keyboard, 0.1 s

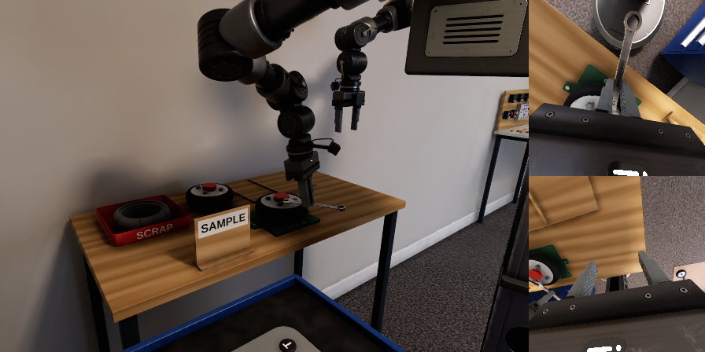R 280 188 1141, 0 100 0, 80 0 60, 70. L 117 328 821, 18 98 -4, -50 5 -87, 13. Base. Camera 1255, 0 30 95, 100 -1 0

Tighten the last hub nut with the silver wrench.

L> a3 f1 w1 x13
